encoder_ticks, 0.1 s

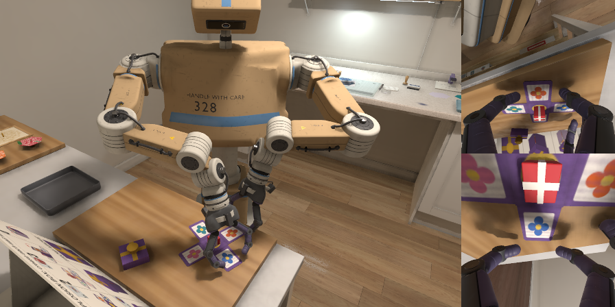R joints 78 2 -93 80 -61 -29 34, 463 17 914, 39 27 -88, -57 82 0, 54, tips 0 -35 134, 0 35 135. L joints 74 16 -89 114 -72 -32 35, 338 34 913, 24 -33 -91, 82 58 0, 62, tips 0 43 144, 0 -36 137. Torso joints 560. Base. Camera 969 -17 1530, -86 4 -51, 3 100 1
2939,2076,995,2958,1352,1714,2434,54,0,-35,134,0,35,135,2890,2231,1031,3343,1223,1687,2445,62,0,43,144,0,-36,137,560,0,0,2048

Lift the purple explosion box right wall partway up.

2938,2077,995,2958,1354,1714,2433,54,0,-35,134,0,36,134,2898,2233,1018,3346,1237,1689,2445,56,0,37,136,0,-35,135,559,0,0,2048
